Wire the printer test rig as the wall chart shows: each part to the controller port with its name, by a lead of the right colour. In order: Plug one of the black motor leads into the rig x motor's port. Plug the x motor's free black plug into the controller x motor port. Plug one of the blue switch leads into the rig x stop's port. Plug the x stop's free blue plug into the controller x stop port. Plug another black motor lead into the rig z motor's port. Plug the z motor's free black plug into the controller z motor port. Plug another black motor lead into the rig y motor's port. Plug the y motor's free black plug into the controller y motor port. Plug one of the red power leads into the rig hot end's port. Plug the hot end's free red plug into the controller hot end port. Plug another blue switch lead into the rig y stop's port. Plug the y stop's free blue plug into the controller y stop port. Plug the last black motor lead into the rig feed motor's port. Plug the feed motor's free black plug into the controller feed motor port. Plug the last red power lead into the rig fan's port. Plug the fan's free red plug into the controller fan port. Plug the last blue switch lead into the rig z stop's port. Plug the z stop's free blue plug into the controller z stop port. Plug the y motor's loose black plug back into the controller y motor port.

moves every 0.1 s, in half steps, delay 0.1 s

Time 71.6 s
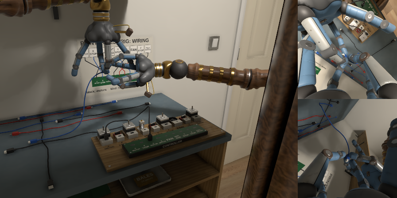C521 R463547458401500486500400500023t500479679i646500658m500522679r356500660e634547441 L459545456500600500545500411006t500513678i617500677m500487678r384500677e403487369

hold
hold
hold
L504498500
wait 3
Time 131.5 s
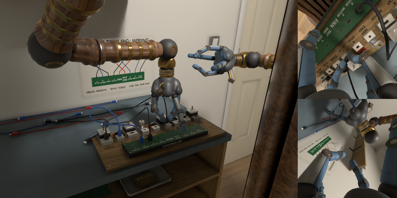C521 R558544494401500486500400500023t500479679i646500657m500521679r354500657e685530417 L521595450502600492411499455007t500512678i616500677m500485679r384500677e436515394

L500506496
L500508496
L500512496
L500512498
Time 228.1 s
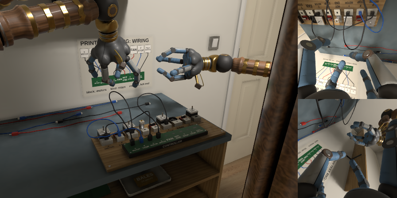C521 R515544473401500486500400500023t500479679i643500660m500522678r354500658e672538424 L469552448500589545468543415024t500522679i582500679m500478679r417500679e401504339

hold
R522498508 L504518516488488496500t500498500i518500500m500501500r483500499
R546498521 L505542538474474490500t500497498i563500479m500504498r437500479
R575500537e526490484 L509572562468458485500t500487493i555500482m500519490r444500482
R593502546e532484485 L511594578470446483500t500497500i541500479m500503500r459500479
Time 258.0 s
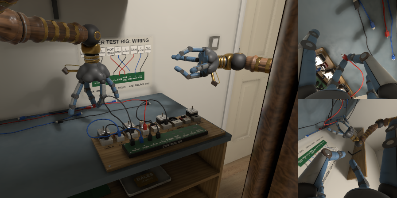C521 R535543483401500486500400500024t500478679i644500660m500522679r354500658e679536419 L447578458499600501415499553007t500513678i617500677m500487678r382500676e403494364

L531406471498418498500e494488496
L530420489496416498500e502490512
L530442501496414498500e512504524
L528464507498414498500e516518522
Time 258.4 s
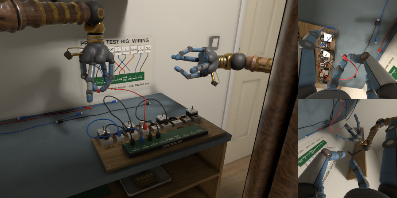C521 R535543483401500486500400500024t500478679i644500660m500522679r354500658e679535419 L454561455500600501400500491007t500513678i616500677m500487678r384500677e403493363

L520480506498414500500e518524520
L512490502498414500500e516526514
L506496498500414500500e514530504
L506494500500414500500
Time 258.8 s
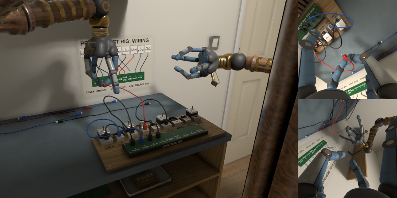C521 R535544483401500486500400500024t500478679i644500660m500522679r354500658e679536419 L457558456500600500428500431007t500513678i616500677m500487678r384500677e406499365

L512488502500414500500
L522478506500414500500e522522522
L534464513500414500500e523514534
R488500490 L542458515500414500500e529514543
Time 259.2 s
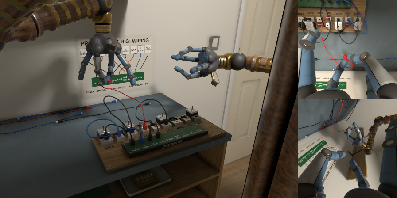C521 R535544483401500486500400500024t500478679i644500660m500522679r354500658e679535419 L461553458500600500486500401007t500513678i616500677m500487678r384500677e411504370

R466504479 L544458515500416500500e531514545
R439506465 L536466513500428500500e519496538
R415510450e464520519 L522478506500446500500e498466526
R401512446e458520525 L508486502500468500500e488458514
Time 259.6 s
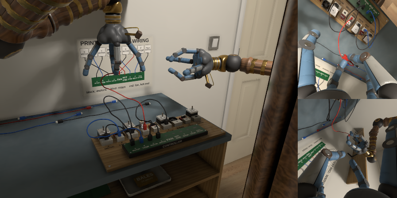C521 R523545476401500486500400500024t500478679i644500660m500522679r354500658e674539421 L469546462500600500540500408007t500513678i616500677m500487678r384500677e414503377

R397510448e451520531 L502494498500488498500e492478504
R395506456e443520539
R393502468e433516551
R402500478e433510551
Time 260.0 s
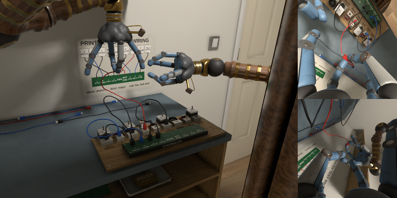C521 R502547468401500486500400500024t500478679i644500660m500522679r354500658e666542426 L469545462500600499545499411007t500513678i616500677m500487678r384500677e413500378

R422500487e443506541
R430500489e447504537
R426498487e441504539
R432498489e443504535
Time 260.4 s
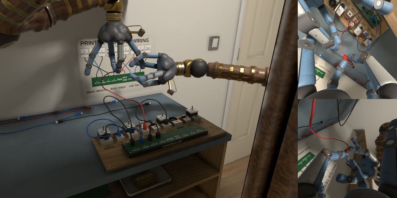C521 R484547465401500486500400500024t500478679i644500660m500522679r354500658e653544435 L469545462500600499545499411007t500513678i616500677m500487678r384500677e413500378

R450500493e458502525
R472498495e474500516
R488498496e486500510
R496498498e492500504
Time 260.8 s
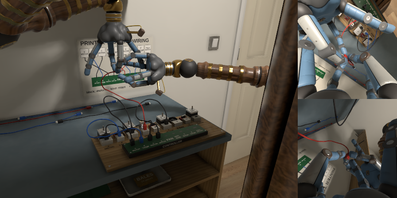C521 R474547463401500486500400500024t500478679i644500660m500522679r354500658e643544441 L469545462501600499545499411007t500513678i616500677m500487678r384500677e413500378

Re494500502
hold
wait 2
R502498498
R504498498
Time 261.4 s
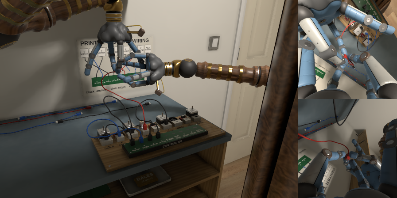C521 R474547464401500486500400500024t500478679i644500660m500522679r354500658e643544441 L469545462501600499545499411007t500513678i616500677m500487678r384500677e413500378

hold
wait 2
R502500498t500504500i502500498m500495500
R504500498
Rt500504500m500495500
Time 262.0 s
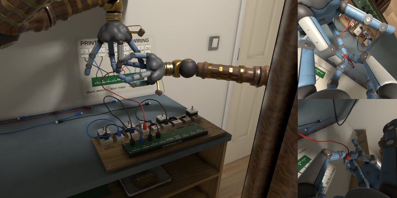C521 R474547464401500486500400500023t500479679i643500660m500521679r354500658e643544441 L469545462501600499545499411007t500513678i616500677m500487678r384500677e413500378

Rt500505500i503500497m500495500
R502498498m500495500
Rt500505500m500494500
Rt500501500m500494499
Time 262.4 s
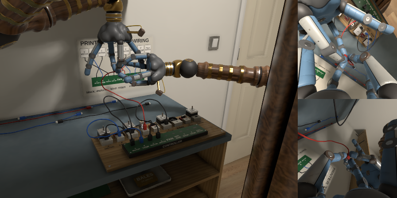C521 R475548464401500486500400500010t500485679i642500661m500514680r354500658e644544441 L469545462501600499545499411007t500513678i616500677m500487678r384500677e413500378

Rt500505497i503500497m500492495r501500501
Rt500514491i500500499m500479486r506500505
Rt500523484i496500503m500469476r508500506
Rt500524483i494500505m500467474r508500506
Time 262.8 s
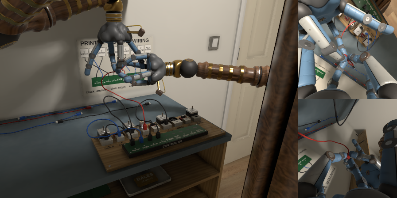C521 R475547464401500486500400500007t500486679i641500662m500512679r356500659e644544441 L469545462501600499545499411007t500513678i616500677m500487678r384500677e413500378

Rt500524484i495500504r508500506
Rt500523485i496500503m500467475r508500506 L500498498502498500500t500493496m499510494r501500500
Ri496500502r508500505 L498498496506498492500t500498499m500504498r501500500e486494482
Ri497500502r508500505 L496500494510500480500t500501500m500499500r499500500e475494460
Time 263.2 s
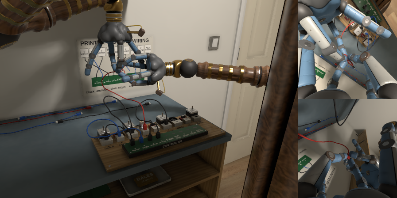C521 R474548464401500486500400500005t500487678i633500668m500512678r366500667e644544441 L469545462501600500546500411007t500513678i616500677m501487678r384500677e413500378

Ri498500501r508500505 L494502492519500464500t500501500m500499500r499500500
Ri495500503r508500505 L492504492525500448500t500502500m500498500e492578396
Ri495500503r509500505 L490504492531500441500t500502500m500498500e510604378
L490506492533498437500t500503500i502500499m500497500r498500499e534618379
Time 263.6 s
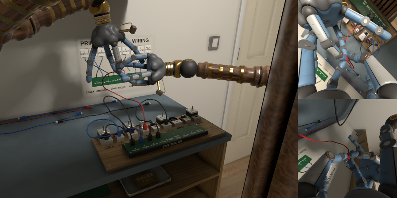C521 R475548464401500486500400500005t500487678i629500671m500511678r376500673e644544441 L469546461526596512546499411011t500515678i616500677m501485679r383500677e409507362

Ri496500502r505500502 L492508492535498435500e558622391
Rr504500502 L494508494535498435500i511500495r489500494
L496508496533498437500t500501500i516500491m499498500r483500490
Ri497500501 L498510498529498445500t500501500i517500490r483500490
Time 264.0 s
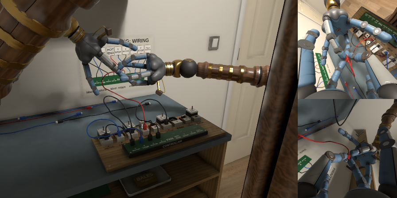C521 R474547464401501486499400500005t500487678i623500674m500511678r383500677e644544441 L468546461570562537547500411016t500518678i622500674m501482679r377500674e425539335

L500510498521498458500i516500489r484500489e574564485
Ri497500501 L502506498513500472500i512500492r488500490e552540499
Ri496500502 L502502498506500486500t500501501i509500493r494500494
Li506500495r495500496
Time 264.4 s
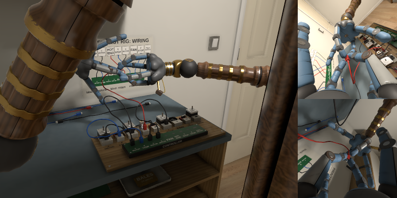C521 R474548464401500486499400500005t500487678i619500676m500511678r384500677e644544441 L468547461583534544547499412018t500519678i642500661m500481678r360500663e438549332

Lr497500498
hold
Lr495500496
hold
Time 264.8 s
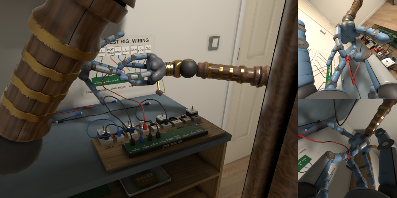C521 R474548464401500486500400500005t500487678i616500677m500511678r384500677e644544441 L468547461583533544547499412019t500520679i645500658m500481678r358500661e438549332

L504498498
Lr498500498
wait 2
Lt500494500m500504501
hold
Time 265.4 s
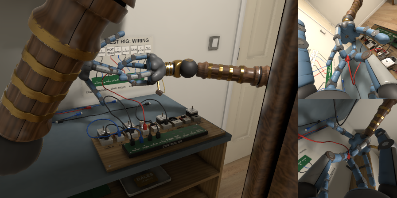C521 R474547464401500486500400500005t500487678i616500677m500511678r384500677e644544441 L469547461583534544547499412019t500520679i646500658m500481678r356500660e438549332

Lt500494499m500505500
Lt500494499m500507499
Lt500498499
Lt500488493i497500502m500518489r500500499
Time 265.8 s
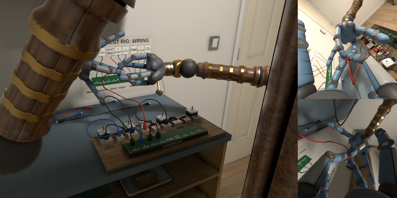C521 R474548464401500486500400500005t500487678i616500677m500511678r384500677e644544441 L469547461583534544547499412009t500514679i646500658m500485680r356500660e438549332

Lt500476483i492500506m500535473r503500502
L504500500t500467474i492500506m500545459r506500505
Lt500468475i492500506m500544461r506500505
L502498498i492500506r505500504
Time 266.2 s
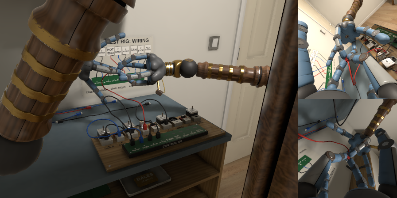C521 R474548464401500486499400500005t500487678i616500677m500511678r384500677e644544441 L469547461583534544547499412005t500512678i638500663m500487678r364500666e438549332

Lt500469476i492500505r504500503
Li492500505r504500503
Li492500505
Rt500512493m500482489 Li492500504r502500501
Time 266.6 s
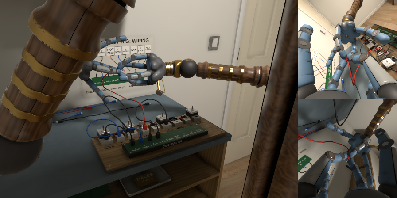C521 R474547464401500486500400500005t500487678i616500677m500512678r384500677e644544441 L469547461583534544547499412004t500511678i629500670m500487678r369500670e438549332

Rt500501500m500499500 Li492500504
Rt500499500m500501500 Li493500504r501500500
Rt500499499m500501499 Lr503500502
Rt500498499m500501499 Li496500503m500544461r505500503
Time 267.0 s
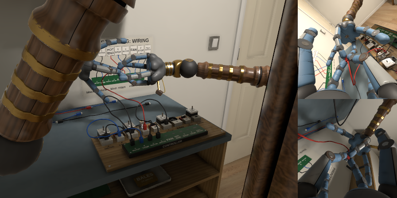C521 R475547464401500486500400500008t500485679i616500677m500513679r384500677e644544441 L469547461583534544547499412004t500511678i621500674m500487678r371500671e438549332

Rt500498499m500502499 Li496500502r506500503
Rt500493500i512500493m500508500r487500493 Lr503500501
Rt500494501i517500490r483500491 Lr503500501
Rt500497501i520500487r479500487 Lr504500502
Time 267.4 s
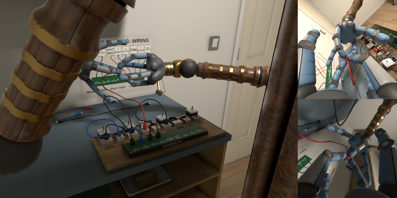C521 R474547464401500486500400500015t500482678i618500676m500516678r382500676e644544441 L469547461583534544547499412004t500511678i616500677m500487678r377500674e438549332

Ri516500489m500502501r484500489 Lr505500503
R506498498i512500492r487500490
R514498498i508500494r491500493
R534498503i505500496
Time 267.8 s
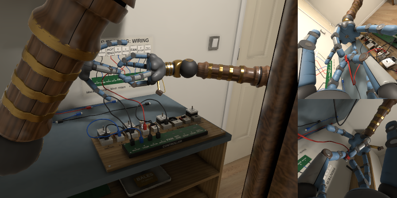C521 R475547464401500486500400500023t500479679i640500662m500522679r360500662e644544441 L469547461583534544547499412004t500511678i615500677m500487678r381500676e438549332

R560498505r498500498e540498475
R586498510i502500498r499500499e559496463 L510500492502504508500
R608498514e571494451 L526504484506514518500
R620496520r497500497e573490447 L547510473511524534500
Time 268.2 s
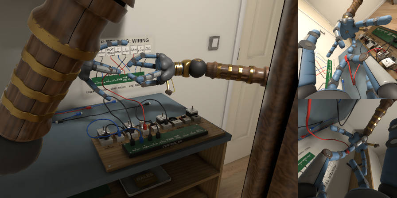C521 R490548466401501487499400500023t500479679i645500658m500522679r356500660e658543432 L470548460583536543545502411004t500511678i615500677m500487678r382500677e437548332

R621496530e569486451 L569516459517536552500
R619494538e559484459 L583518450519544562500
R617492548e549482469 L589520446519546566500
R615490554e540480477 L589522446521546566500
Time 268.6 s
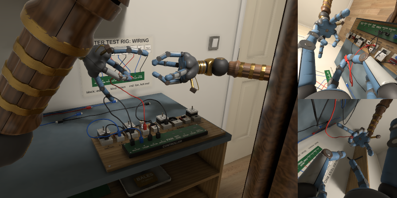C521 R517547473401501487499400500023t500479679i646500657m500522679r356500660e673539421 L485553450572564527512527404004t500511678i615500677m500487678r382500677e430543334

R613488556e536478483 L591522446521548566500
R611488556e532478489 L591522444519548566500
R611490554e528478493 L591522444519546566500
R593490546e522480496 L585522446519544560500e498468596
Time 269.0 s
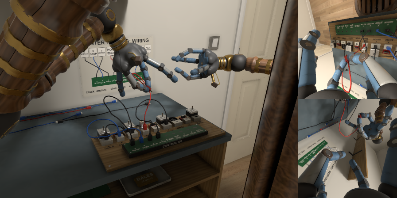C521 R542545486401501487499400500023t500479679i646500657m500522679r357500660e682534417 L505559438539590519461534414004t500511678i615500677m500487678r382500677e423533348

R563492531e512486502 L575520451517540554500e518478600
R538494517e506492504 L569518455515534550500
R520496508e502496506 L563518457513532544500
R506498502 L557520459513530542500
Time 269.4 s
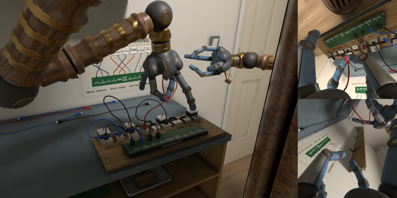C521 R555544492401500487500400500023t500479679i646500657m500522679r357500660e684532417 L520564428505597525427521435004t500511678i615500677m500487678r382500677e428528371

L555524461513528540500e568490597
L547544467509522532500e558480589
L535570473506516524500e538448593
L516582488504510514500e519432580
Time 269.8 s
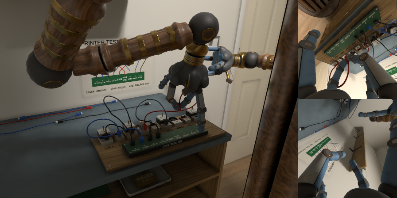C521 R555544493401500486500400500023t500479679i646500657m500522679r357500660e684532417 L530570422486593533413505450004t500511678i615500677m500487678r382500677e438525388

L498582504e501454538
L486560522e484480504
L477532536
L477514536
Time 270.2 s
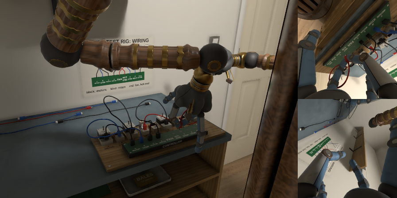C521 R555544493401500486500400500023t500479679i646500657m500522679r357500660e684532417 L530588425481591536411499454004t500511678i615500677m500487678r382500677e439515398

L483506528
L492500514
L496498504
hold
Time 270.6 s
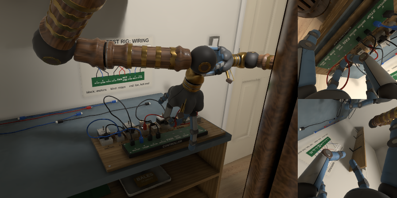C521 R555544493401500486500400500023t500479679i646500657m500522679r357500660e684532417 L527589430482592535411500454004t500511678i615500677m500487678r382500677e437513397

hold
hold
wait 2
R498498496 L498500496
hold
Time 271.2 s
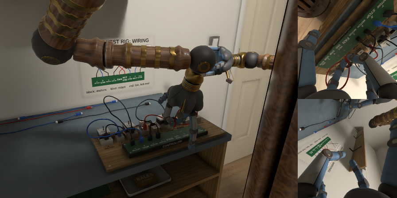C521 R555544493401500486500400500023t500479679i646500657m500522679r357500660e684532417 L527589430482592535411500454004t500511678i615500677m500487678r382500677e437513397

hold
hold
L498510498498500498500
L500520498494500498500
L500522498
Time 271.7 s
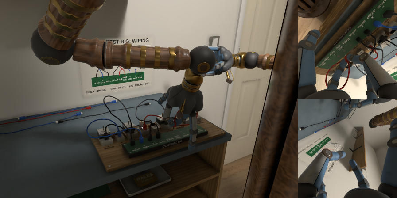C521 R555544493401500486500400500023t500479679i646500657m500522679r357500660e684532417 L527591430482592534411500454004t500511678i615500677m500487678r382500677e437514396

L500518498
L498514498
L498510498
L500510496
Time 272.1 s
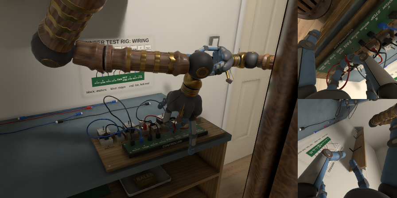C521 R555544493401500486500400500023t500479679i646500657m500522679r357500660e684532417 L527595430482593533411499454004t500511678i615500677m500487678r382500677e437515396

L500510496
hold
L498506498
R498498498
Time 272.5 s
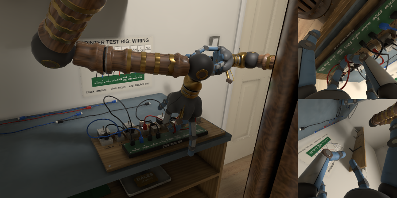C521 R555544493401500486500400500023t500479679i646500657m500522679r357500660e684532417 L527596430482593533411500454004t500511678i615500677m500487678r382500677e437515395

hold
hold
L498508496
L498512496
L500512496
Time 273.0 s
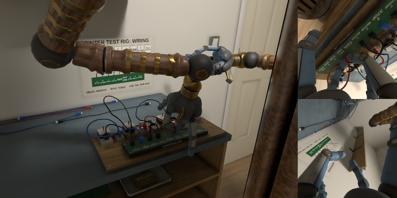C521 R555544493401500486500400500023t500479679i646500657m500522679r357500660e684532417 L527596430483593533411500454004t500511678i615500677m499487678r382500677e437515395

L498514498
hold
hold
hold
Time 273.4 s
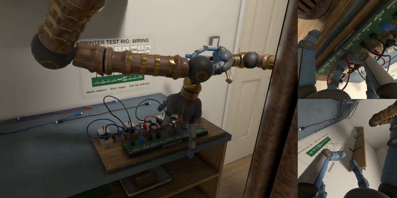C521 R555544493401500486500400500023t500479679i646500657m500522679r357500660e684532417 L527597430483593533411500454004t500511678i615500677m499487678r382500677e437516395

Lt500505498i493500502m500499498r500500499
Lt500512499m500492501r501500499
Lt500512499i493500502r502500500
Lt500513500m501491500r505500501
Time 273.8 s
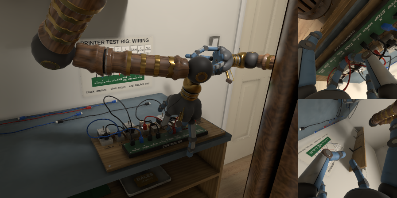C521 R555544493401500486500400500023t500479679i646500657m500522679r357500660e684532417 L527598430483593533411500454017t500521676i609500679m499484677r384500676e437516395

Lt500501501m501491500r506500502
L500500496t500496501m501491500r506500502
Lt500493501m500495501r506500501
Lt500492501m500499502r506500501
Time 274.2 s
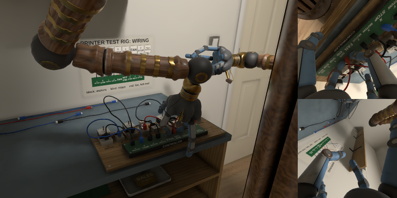C521 R555543493401500486500400500023t500479679i646500657m500522679r357500660e684532417 L527598430483593533411500454027t500522677i608500679m500475677r390500678e437516395

Lt500491500m500503501r505500500
Lt500492500m499506501r506500500
Lt500496499m499508500r506500500
Lt500502499m500507500r507500500
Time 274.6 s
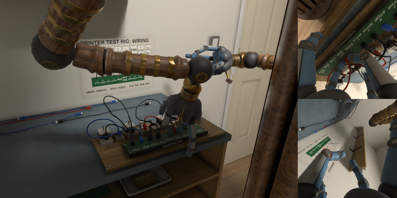C521 R555544493401500486500400500023t500479679i646500657m500522679r357500660e684532417 L527598430483593533411500454015t500513678i608500679m498479679r398500679e437516395

L500500498t500508498m501503499r508500500
L502494494t500512499m503498500r508500500
L502488490t500507500m503491500r507500500
L502490492t500502502m501494501r504500500
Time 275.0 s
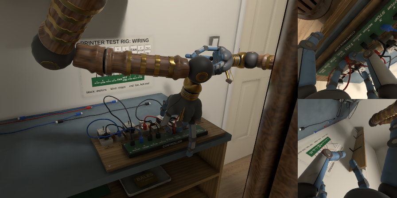C521 R555544493401500486500400500023t500479679i646500657m500522679r357500660e684532417 L527597429483593533411500454023t500523676i608500679m500481678r408500679e437516395

L500494494
L500498496m499500501
hold
Lt500500501
L502494492
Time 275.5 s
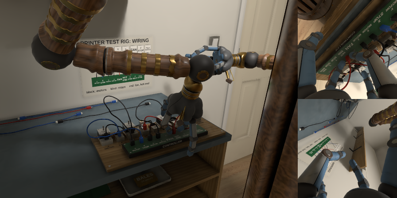C521 R555544493401500486500400500023t500479679i646500657m500522679r357500660e684532417 L527596429483593533411500454025t500522678i608500679m500477679r410500679e437516395

L506486482
L515472468490502494500
L521458456476502486500
L521442452460500481500
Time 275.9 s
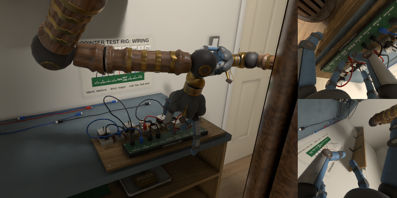C521 R555544493401500486500400500023t500479679i646500657m500522679r357500660e684532417 L531591423488596525411501455025t500522679i607500679m500477679r410500679e436516394

L519428454450500477500
L513426472462500481500
L502432492e492480510
L490426514496500498500e490464520
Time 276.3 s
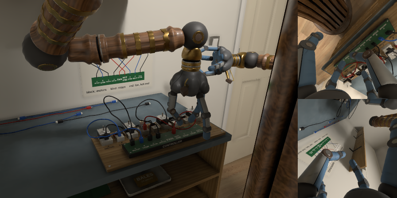C521 R555544493401500486500400500023t500479679i646500657m500522679r357500660e684532417 L534577416500600501411500455025t500522679i607500679m500477679r410500679e434516391

L475412536
L453424563
L430450589
L418466605
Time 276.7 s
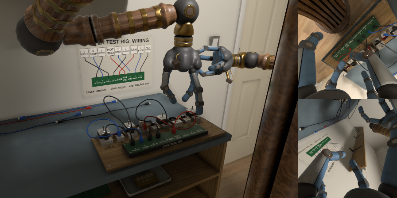C521 R555544493401500486500400500023t500479679i646500657m500522679r357500660e684532417 L527561427500600500411500455025t500522679i607500679m500477679r410500679e430507395

L414470608e468452495
L414470608e474452500
L418472607e482458504
L434476587
